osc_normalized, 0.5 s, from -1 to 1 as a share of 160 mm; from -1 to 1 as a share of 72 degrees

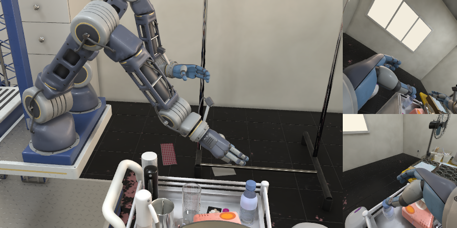R 794 -236 279, 68 36 -64, 47 -88 0, 56, tips 13 5 104, 20 73 105, 5 74 105, -8 34 56. L 653 116 364, 39 -92 0, -92 -39 -3, 71, tips 12 2 105, 18 -82 105, 3 -82 105, -11 -82 102. Camera 714 -1183 913, -10 87 -48, 99 12 0

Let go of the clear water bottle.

[-0.148, -0.056, 0.348, 0.000, 0.000, 0.000, -0.39, 0.000, 0.000, 0.000, 0.000, 0.000, 0.000, 0.000, 0.000, 0.000, 0.000, 0.000, 0.000, 0.000, 0.000, 0.000, 0.000, 0.000, 0.000, -0.78, 0.000, 0.000, 0.000, 0.000, 0.000, 0.000, 0.000, 0.000, 0.000, 0.000, 0.000, 0.000]
